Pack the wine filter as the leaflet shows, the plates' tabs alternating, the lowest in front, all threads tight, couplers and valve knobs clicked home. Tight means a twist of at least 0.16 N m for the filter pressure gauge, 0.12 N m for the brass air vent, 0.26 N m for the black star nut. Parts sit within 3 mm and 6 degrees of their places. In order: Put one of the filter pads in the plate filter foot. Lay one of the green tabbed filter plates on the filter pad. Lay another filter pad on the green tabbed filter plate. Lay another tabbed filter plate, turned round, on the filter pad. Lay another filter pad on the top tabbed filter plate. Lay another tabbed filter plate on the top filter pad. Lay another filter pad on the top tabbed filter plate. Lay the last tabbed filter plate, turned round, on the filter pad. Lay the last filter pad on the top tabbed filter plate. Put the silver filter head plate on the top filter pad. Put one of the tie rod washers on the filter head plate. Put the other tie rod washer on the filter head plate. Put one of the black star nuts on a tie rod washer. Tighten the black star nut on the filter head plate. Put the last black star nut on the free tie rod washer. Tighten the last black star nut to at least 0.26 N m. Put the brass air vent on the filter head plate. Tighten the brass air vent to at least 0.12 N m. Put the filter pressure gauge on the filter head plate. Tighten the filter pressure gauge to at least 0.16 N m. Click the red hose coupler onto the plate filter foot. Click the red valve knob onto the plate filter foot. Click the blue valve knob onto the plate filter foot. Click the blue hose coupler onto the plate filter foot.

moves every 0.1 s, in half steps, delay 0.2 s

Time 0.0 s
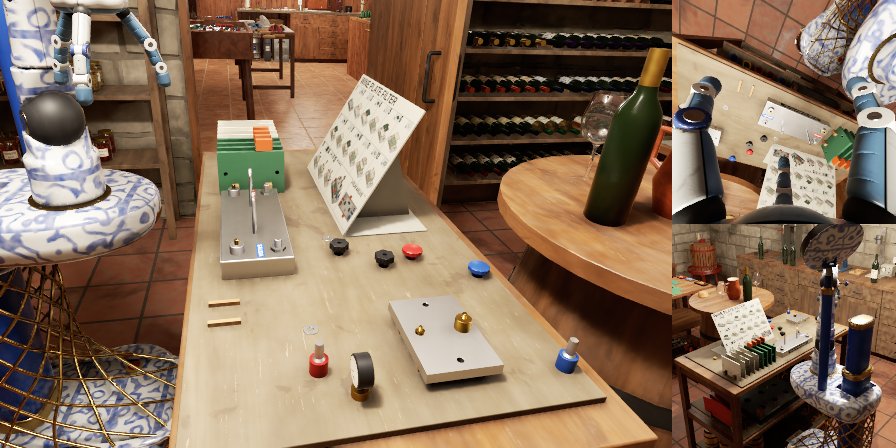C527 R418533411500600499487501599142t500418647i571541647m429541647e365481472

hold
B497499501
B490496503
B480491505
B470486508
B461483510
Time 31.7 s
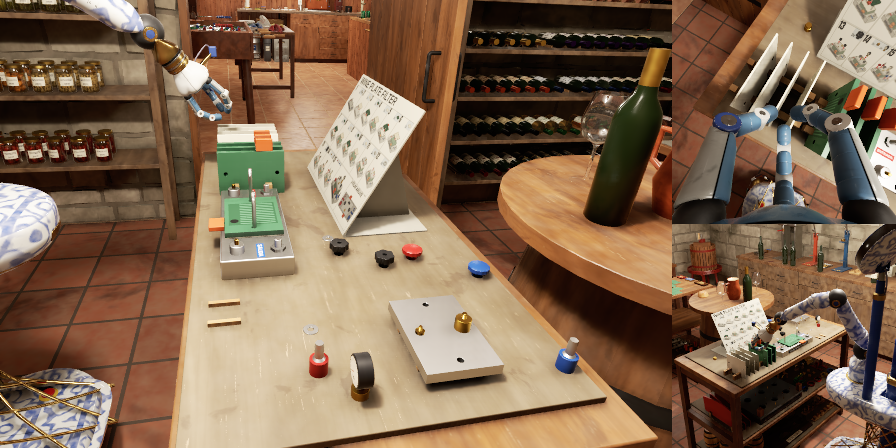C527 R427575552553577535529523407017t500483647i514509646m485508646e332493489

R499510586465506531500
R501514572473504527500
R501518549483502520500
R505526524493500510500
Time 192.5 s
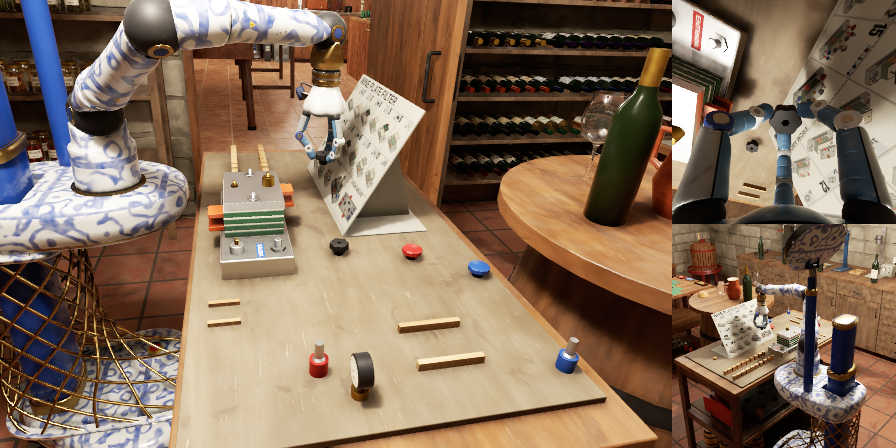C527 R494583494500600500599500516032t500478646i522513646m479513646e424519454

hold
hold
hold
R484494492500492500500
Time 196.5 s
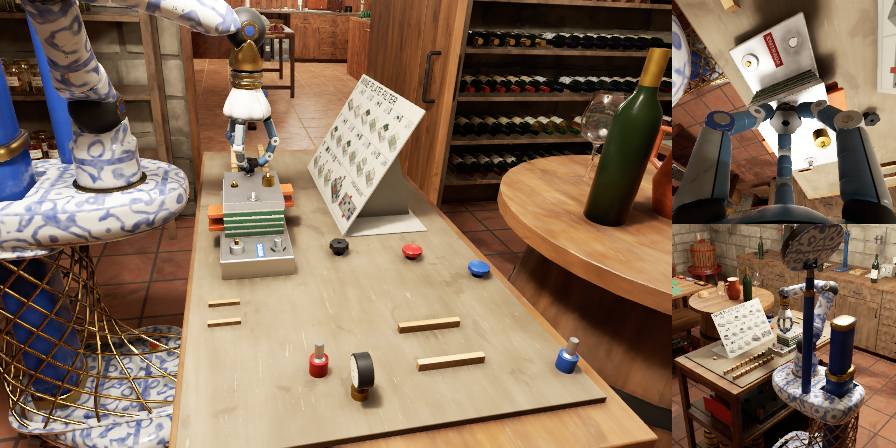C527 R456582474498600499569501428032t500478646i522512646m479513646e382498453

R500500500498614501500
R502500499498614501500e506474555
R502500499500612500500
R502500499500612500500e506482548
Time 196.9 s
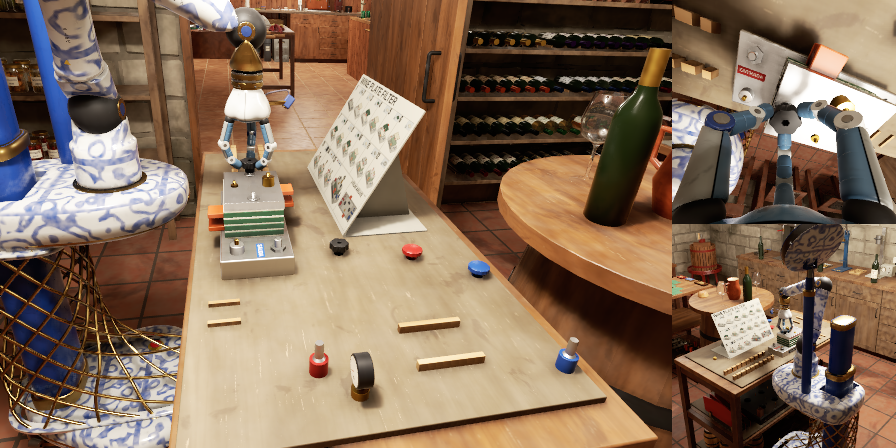C527 R457582474498600500494500400032t500478646i522513646m479513646e382491466

R502500499500614503500
R500500497500614503500e507488540
R499500498500606500500
R499500498500568500500
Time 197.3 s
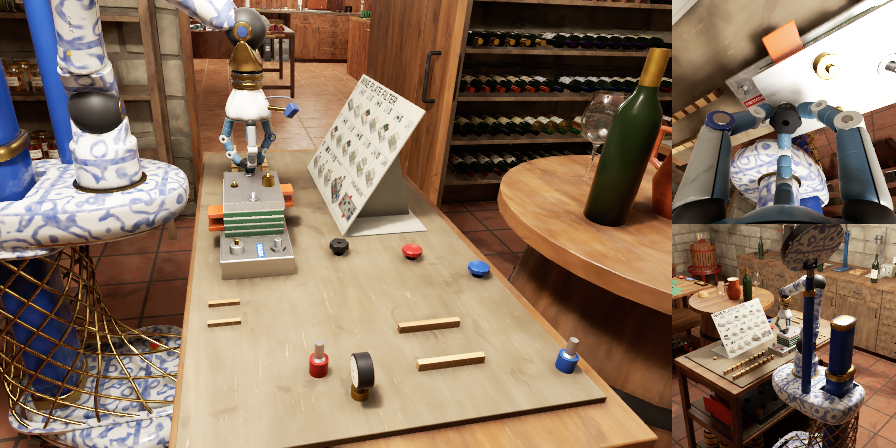C527 R457582474499600502423500437032t500478646i522513646m479513646e384487476

R500500500500526500500
hold
hold
hold
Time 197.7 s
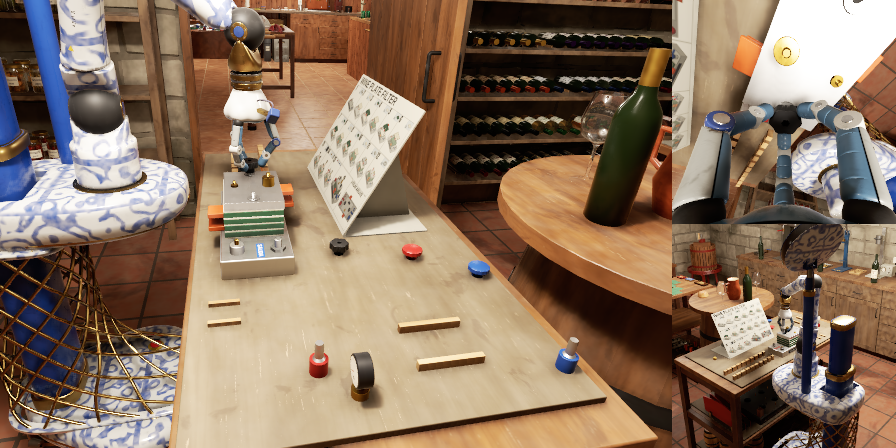C527 R457582474500600502402501482032t500478646i522513646m479513646e384485481

hold
R498502501
hold
hold
R500500500
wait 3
R498500501500498500500t500509497i486492494m515494494
R498502501500496500500t500504499i494497498m506497498
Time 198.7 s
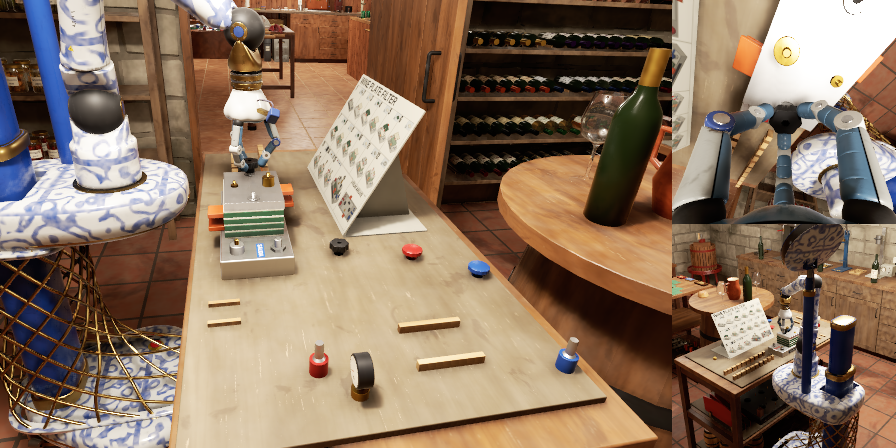C527 R457582474500600502402501482032t500478646i522513646m479512646e384485481

R498502501500490500500t500499500i500501500m499500500
R498502501500482500500i501501500m499501500
R498500501500462500500t500499500i501501500m499502500
R500498500500440500500t500498500i502501500m498502500
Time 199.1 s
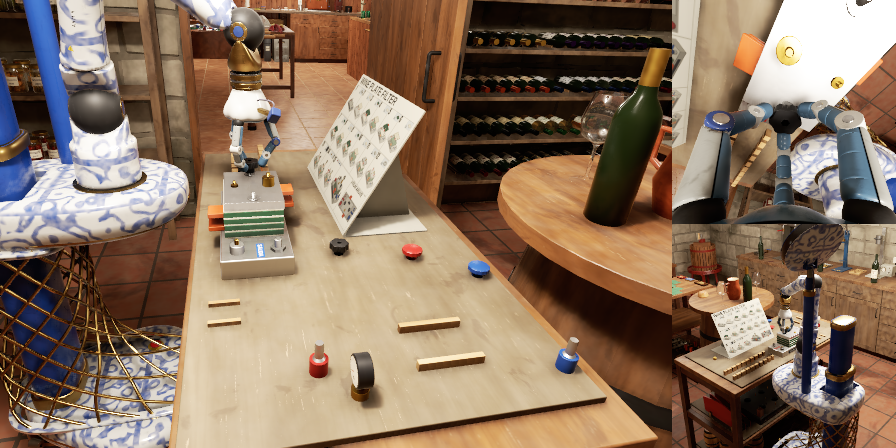C527 R457582474500600502403501477034t500476647i523514646m478512646e384485481

R500496500500416500500t500495500i504502500m496502500e495506474
R500496500499398498500t500492499i506503500m495503500
R499496498499388498500t500493500i505502500m496502500e490512460
R498496501499386498500t500496500i502500500
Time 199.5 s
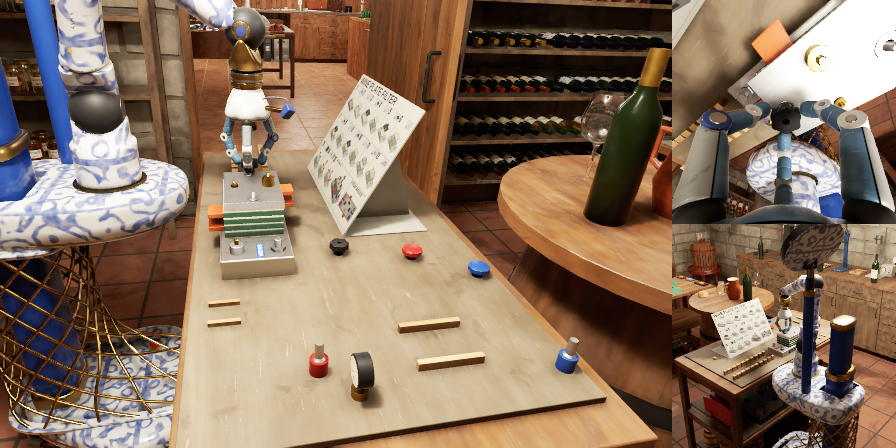C527 R457582474499600501425500434041t500472647i526516646m475514646e384486479

R499496498500386497500m498501500e488520447
R500498500500386497500
R499498498502388499500e493532433
R500498500500388500500
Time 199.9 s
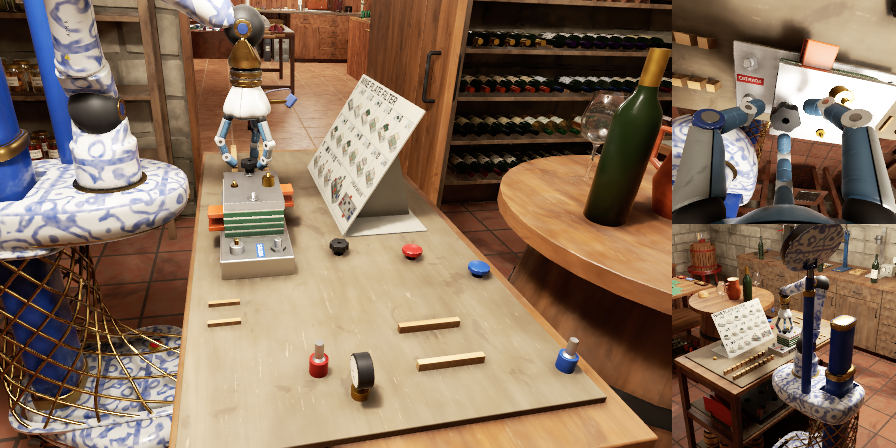C527 R457581474500600500498500400050t500467647i529516646m472516646e381489470

R500500500500388500500e501542430
R500500500500386500500
R500500500500386500500
R500500500500388500500e509550441
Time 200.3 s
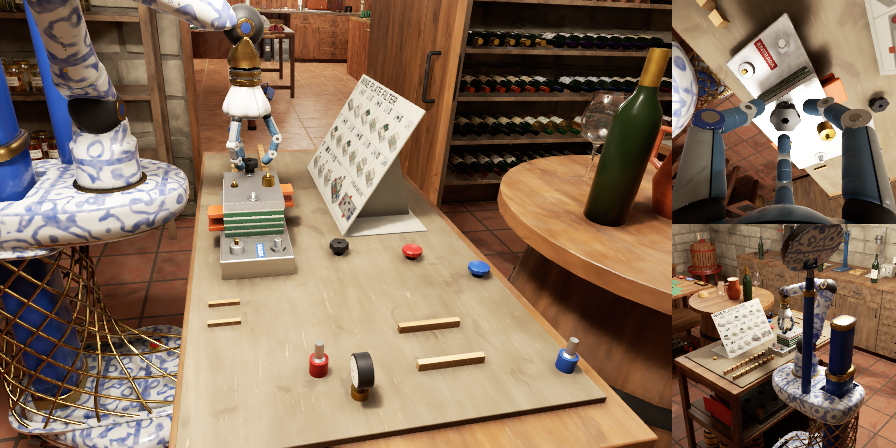C527 R456581474500600500571500430050t500467647i529516646m471517646e380496456

R500500500500388500500
R500502497500386500500e512556446
R500502500500386500500
R501500502500388500500e518554457
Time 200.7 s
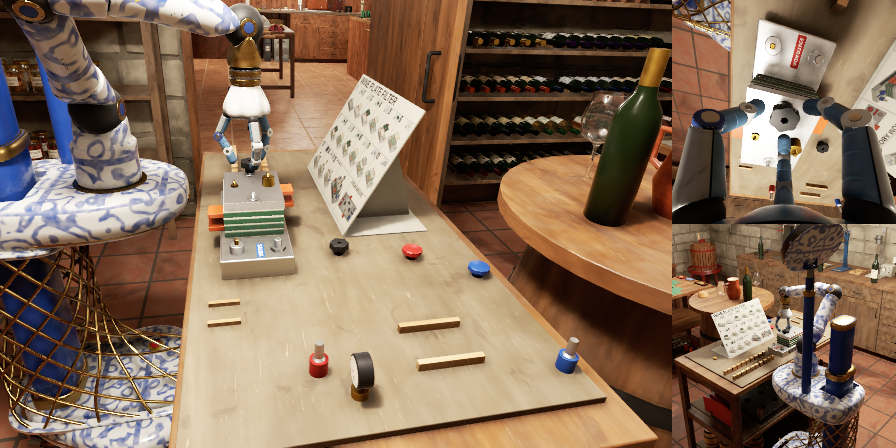C527 R457581474500600500600500504050t500467647i529516646m471517646e382506444

R500500500500388500500
R500500500500388500500e519554466
R498500501500386500500
R500500500500386500500e521554475
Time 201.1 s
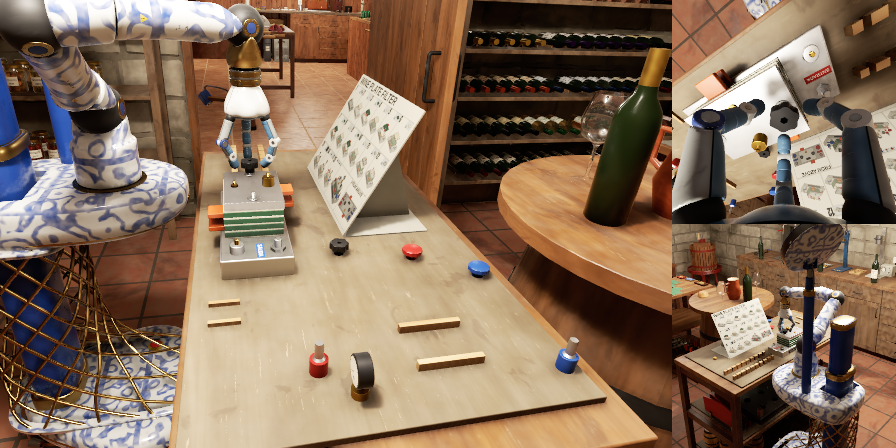C527 R457581474500600500565500576050t500467647i529516646m471517646e385517435

R500500500500386500500
R500500500499388498500e523552481
R498500501499388498500e514530489
R500502500500386500500e509516496
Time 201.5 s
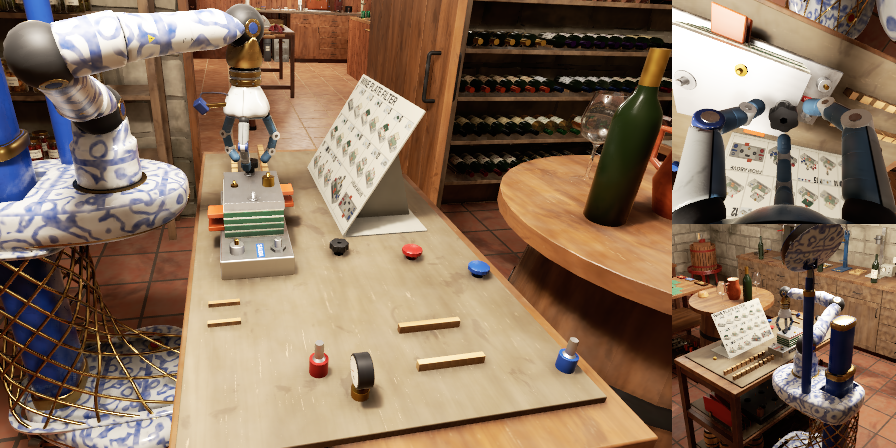C527 R457581474500600500488500599050t500467647i529516646m471517646e389529429

R500500500500386500500e503500500
R500500500500386500500e503502500
R500500500499386498500e500498500
R500500500499386498500e498498501
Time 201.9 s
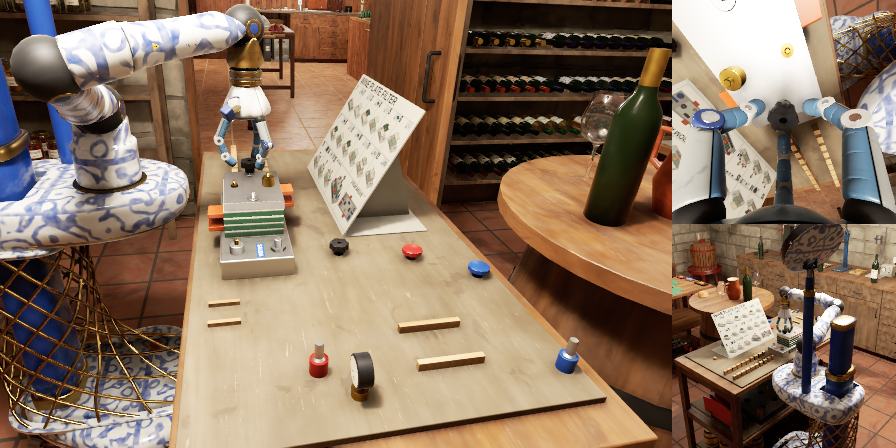C527 R457581474500600500419500559050t500467647i529516646m471517646e391533427

R500498500500388500500e502504499
R500500500500394500500
R500500500502432499500
hold
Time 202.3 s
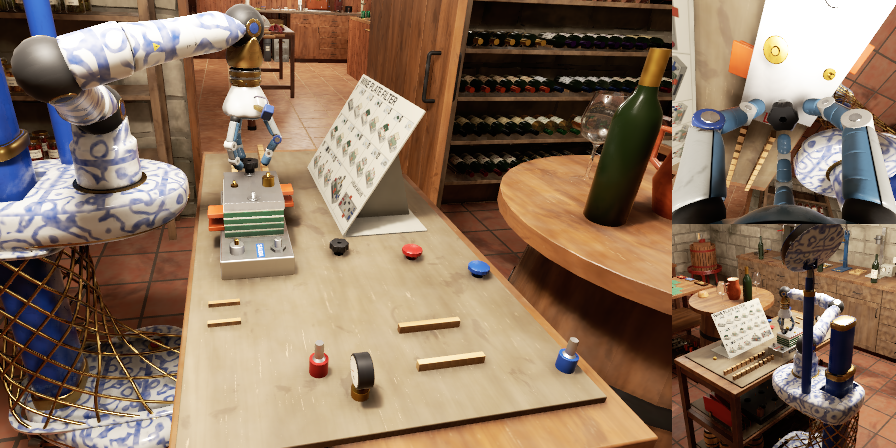C527 R457581474500600500402500482050t500467647i529516646m471517646e392533428

R500500500500496500500
hold
hold
R498498501500502500500t500503500i498499500m502499500
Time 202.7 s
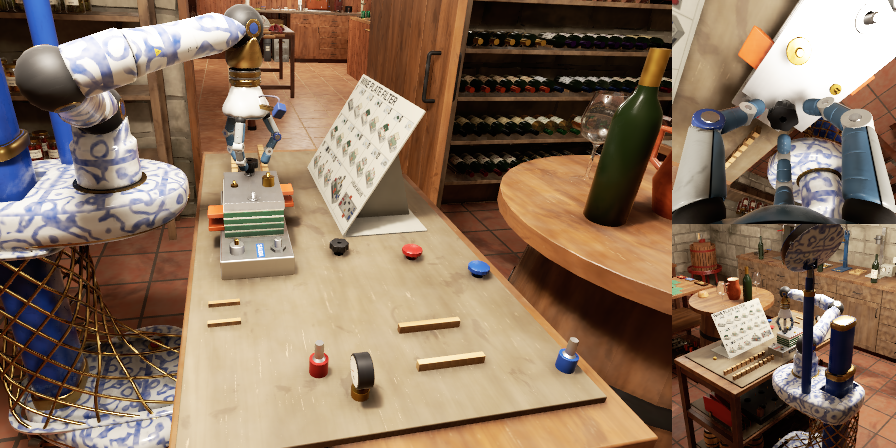C527 R457581474500600500408500462050t500467647i529516646m471517646e393536427

R498498501500504500500t500505500i496498500m504498500
R500500500500506500500
R500500500500506500500t500505500i497498500m504498500
R500500500500508500500t500505500i497498500m504498500
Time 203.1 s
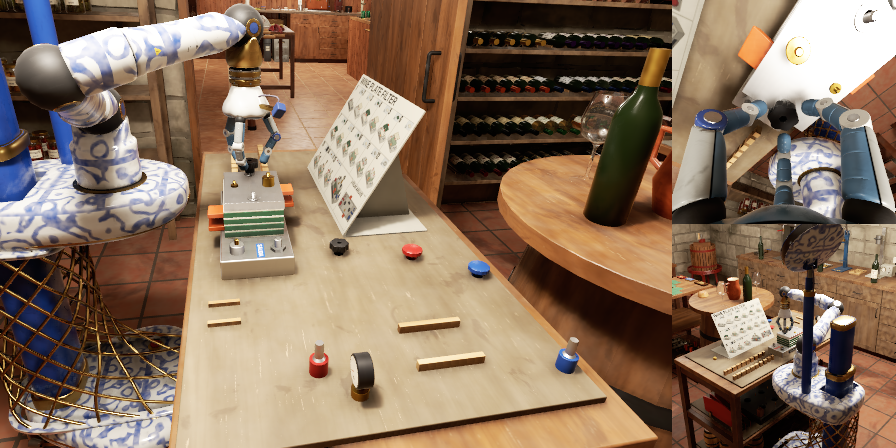C527 R456581474500600500407500464044t500471647i527515646m473516646e393536427

R500500500500514500500t500505500i497498500m504498500
R500500500500528500500t500499500i497498501m504497500
R500500500500546500500i497498500m504497500
R500500500500574500500i499500500m504497500
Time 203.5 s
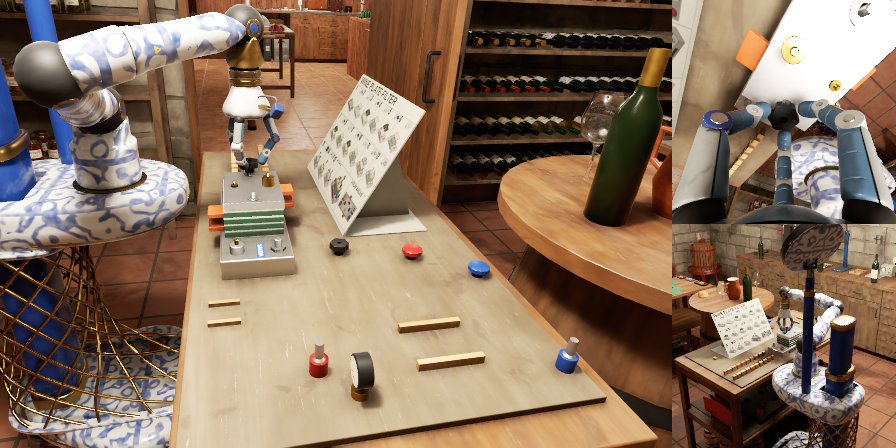C527 R457581474500600500404500472036t500475647i523513646m478513646e392535427

R500500500500598500500t500510497i491496497m508495497e483458515
R500498500500610500500t500523490i475487486m524485485
R500498500500612500500t500533481i463479472m536478470
R500498500500614500500t500534479i461478468m538476466e480450527
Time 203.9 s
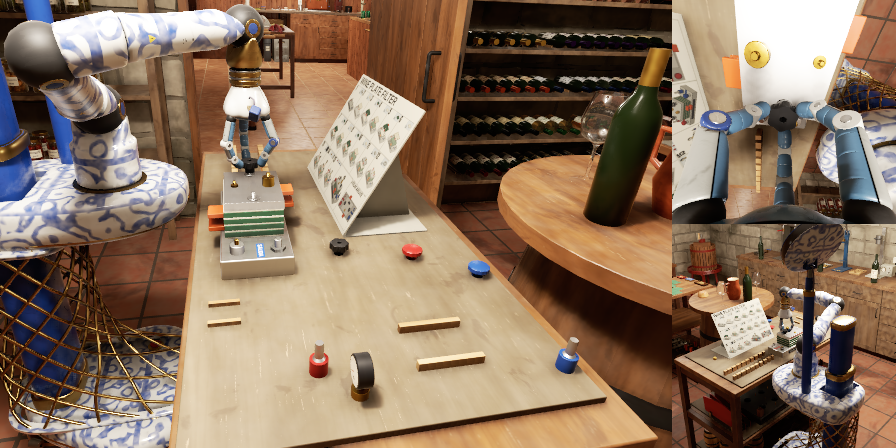C527 R457581474500600500404500528032t500475646i521512646m481513647e390529429

R500498500501614502500i462478469
R499496498501614502500t500533480m537477468
R497496500500614500500
R498496501500614500500m537476468e485448541
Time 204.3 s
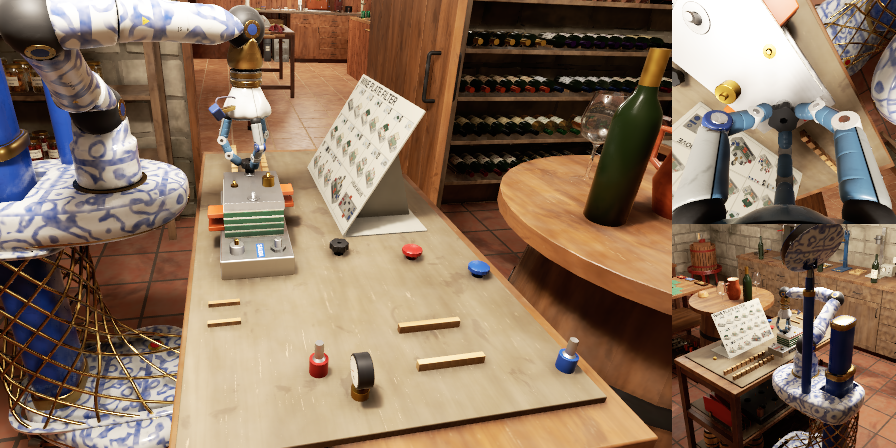C527 R457582474500600500455500589029t500477645i520511645m482513646e386518435

R498496501500614500500
R498496501500612500500
R498496501498612501500
R498496501501612502500e493454555
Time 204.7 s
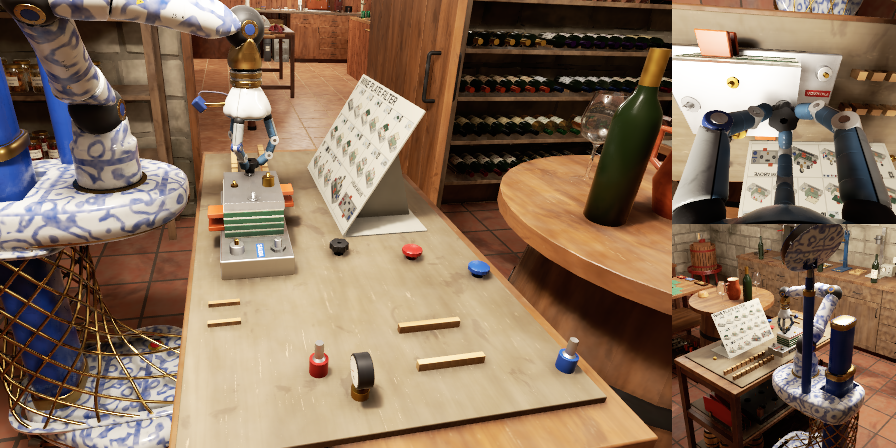C527 R457582474500600500535500594029t500477645i520511645m482513646e382507443

R498496501501614502500
R497498502500614500500
R497498502498612501500e499460566
R497498502500612500500
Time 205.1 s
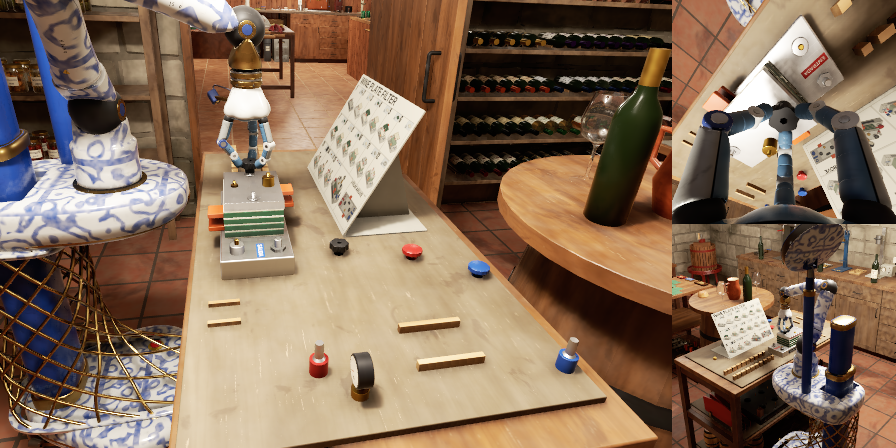C527 R457582474500600500592500538029t500477645i520511645m482513646e381497455

R498498501500614500500
R498498504500614500500e507474560
R500498503501612502500
R500498503501612502500
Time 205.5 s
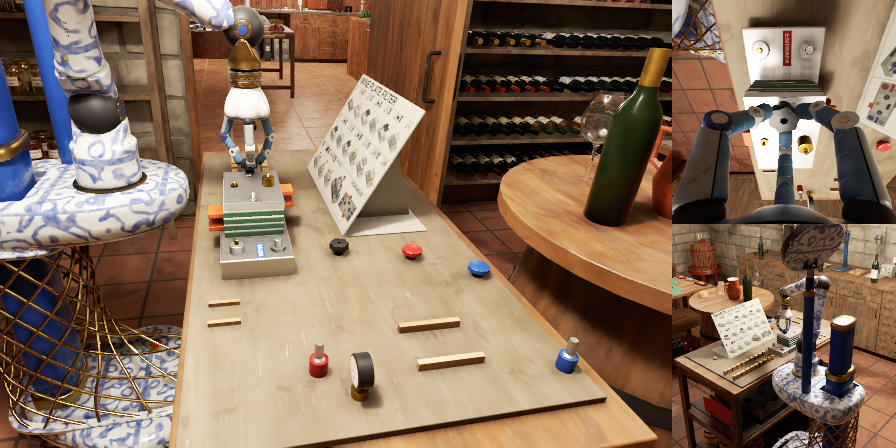C527 R457582474500600500591500459029t500477645i520512645m482513646e381489469

R500498503498612501500i462479469e508488544
R498498504498614501500
R500498503500614500500
R500498503501612502500
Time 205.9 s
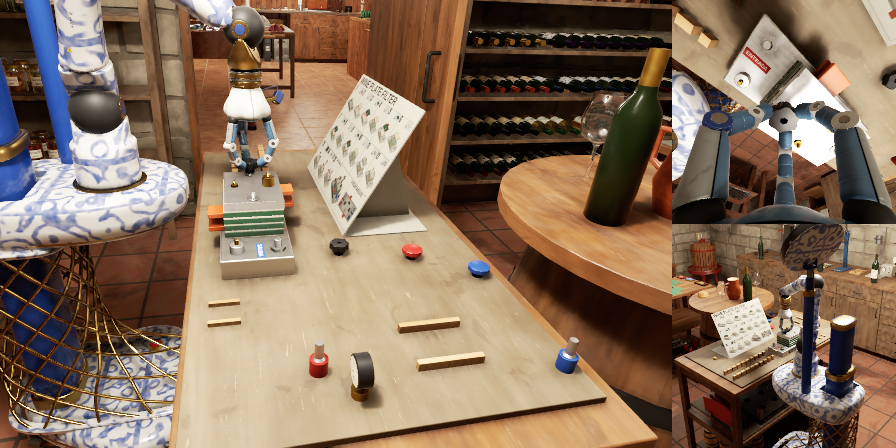C527 R457582474500600499533499405029t500477645i520512645m482513646e383485479

R500498503501604502500e503498515
R500498503500568500500
hold
R500498503500504500500
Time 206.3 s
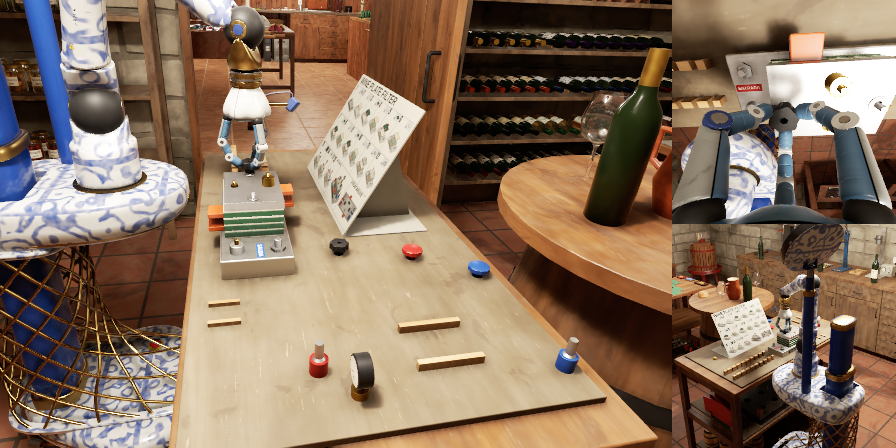C527 R457582474500600500458500409029t500477645i520512645m482513646e384484485

hold
hold
R500498503500496500500t500525487i469483479m529480479
R500498503500494500500t500509497i488494495m511492495
R500498503501488502500t500499500i500500501m500500501
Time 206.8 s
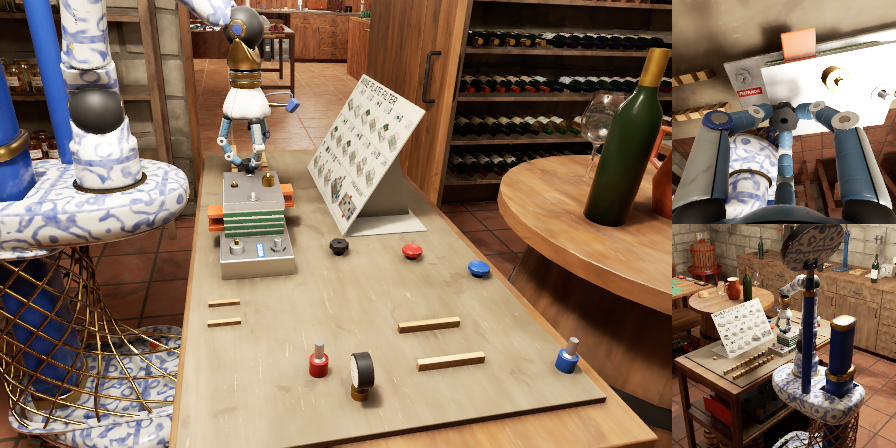C527 R457582474500600500453500412029t500477645i520512645m482513646e384484485

R500498503501480502500t500499500i501500500m499501500
R500500503500460500500t500498499i501500499m499501499
R500500503502438499500t500498499i501500499m499501499e497502485
R500500500502414499500t500494500i505501499m495503499
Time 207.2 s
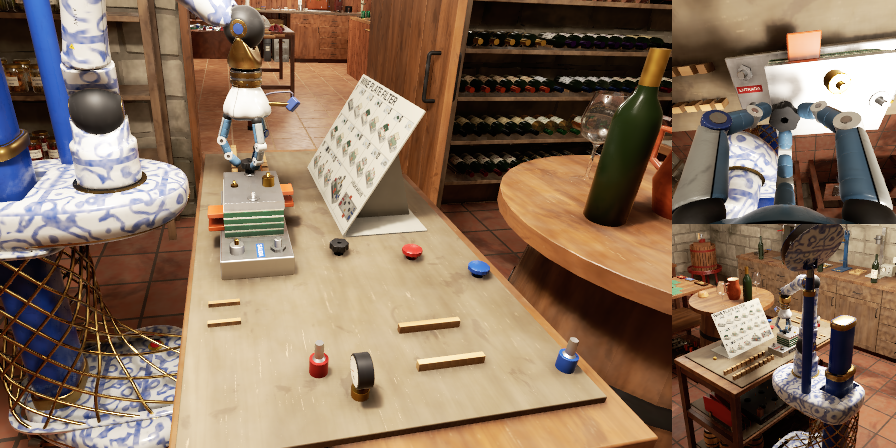C527 R457581474500600500463500407034t500475646i522514647m479514647e384484485

R500500497500396500500t500494501i506501500m493504500
R500500500500388500500t500495501m493503500e495508469
R500500500500386500500t500497501m496501501
R499500498502386499500e492512456
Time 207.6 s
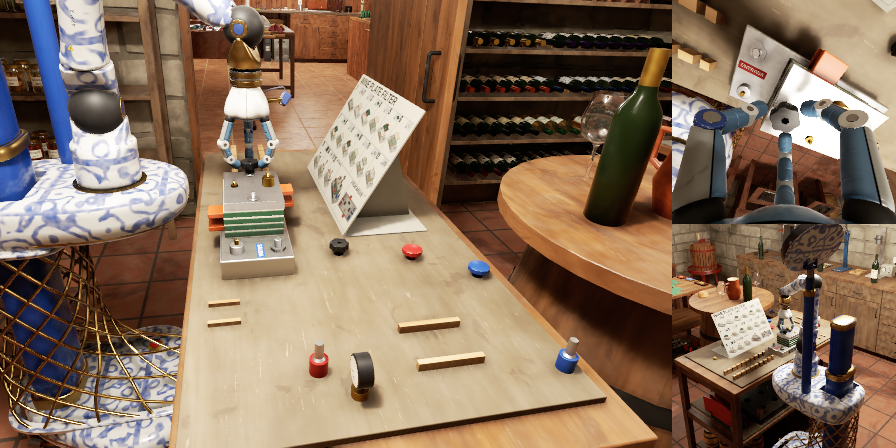C527 R457582474500600499526499404045t500469646i527515646m474517646e383485482

R500500500502386499500
R500498500500386500500m500499500e492522442
R500498500500388500500
R500500500500388500500
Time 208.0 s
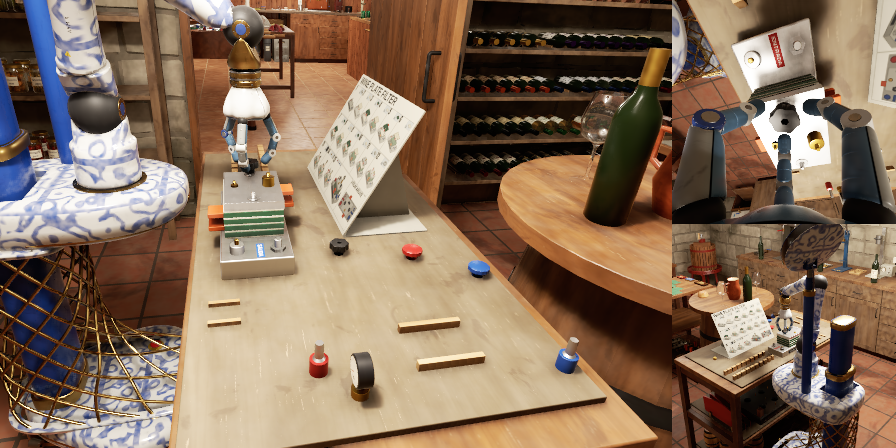C527 R457582474500600500589500454050t500467646i529516646m471517647e382487473

R500500500500386500500e497536432
R500500500500386500500
R500500500502386499500
R500500500500388500500
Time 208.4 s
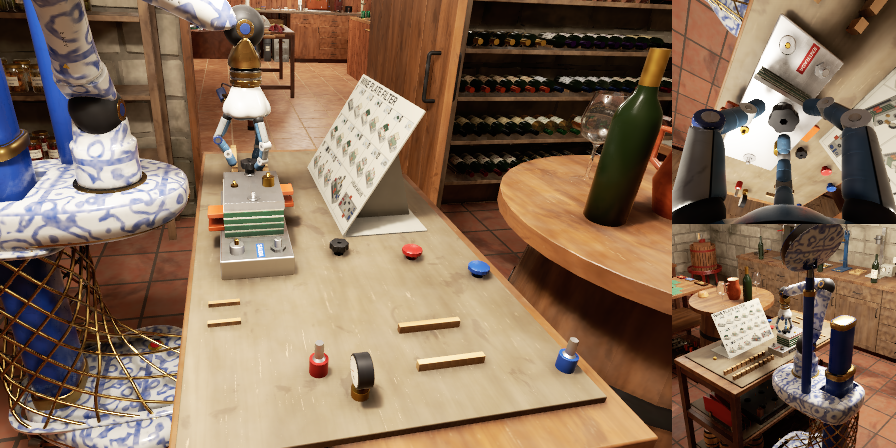C527 R456581474500600500594500534050t500467646i529516646m471517647e381493460

R500500500500388500500e509550438
R500500500500386500500
R500500500500386500500
R500500500499386498500
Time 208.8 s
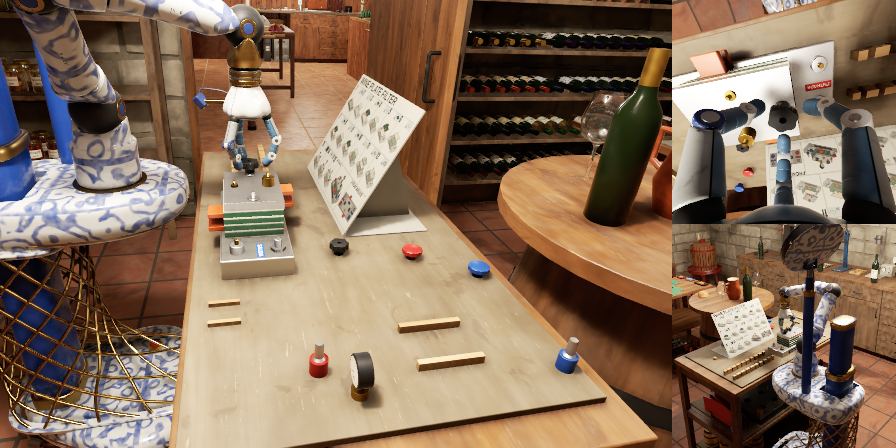C527 R457581474500600500539500592050t500467646i529516646m471517647e382503447

R500500500500386500500e515556457
R500502500500386500500
R500502500500388500500
R500500500500388500500
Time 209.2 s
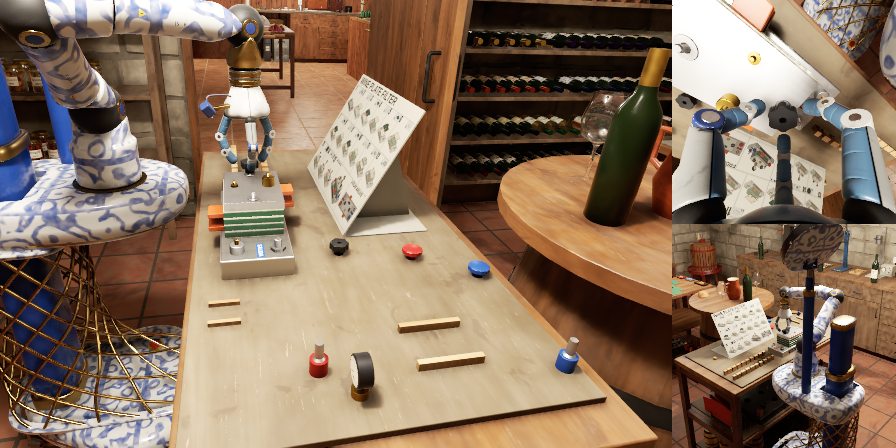C527 R456581474500600500459500591050t500467646i529516646m471517647e384514437

R500500500500386500500e521556472
R500500500500386500500
R500500500499386498500
R500500500499386498500
